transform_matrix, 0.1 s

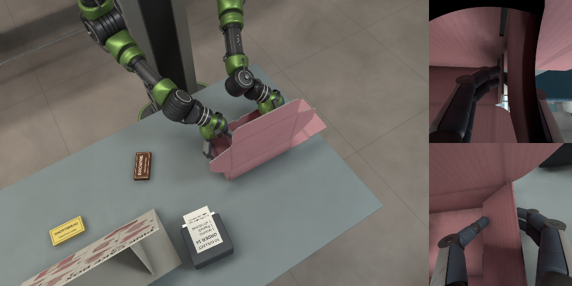R 551 -103 56, 67 -2 -74, -9 -99 -6, 43, tips 0 -28 144, 12 31 146, -12 33 146. L 578 110 36, 72 -2 -69, 8 100 5, 0, tips 0 7 144, 12 -7 146, -12 -7 146. Base. Camera 944 -358 1004, -42 23 -87, 55 83 -4
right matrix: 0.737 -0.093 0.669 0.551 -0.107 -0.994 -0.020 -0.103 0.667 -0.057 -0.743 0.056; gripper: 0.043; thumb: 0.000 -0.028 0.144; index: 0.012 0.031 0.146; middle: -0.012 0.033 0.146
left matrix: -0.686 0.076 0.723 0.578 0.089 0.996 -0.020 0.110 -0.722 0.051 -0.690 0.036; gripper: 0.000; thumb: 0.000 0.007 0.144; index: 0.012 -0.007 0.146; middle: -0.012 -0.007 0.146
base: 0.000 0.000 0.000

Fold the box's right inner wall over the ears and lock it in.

right matrix: 0.780 -0.095 0.619 0.553 -0.072 -0.995 -0.062 -0.105 0.622 0.004 -0.783 0.041; gripper: 0.020; thumb: 0.000 -0.019 0.142; index: 0.012 0.015 0.143; middle: -0.012 0.018 0.144
left matrix: -0.675 0.069 0.735 0.578 0.088 0.996 -0.013 0.111 -0.733 0.056 -0.678 0.031; thumb: 0.000 -0.017 0.130; index: 0.012 0.012 0.136; middle: -0.012 0.012 0.136
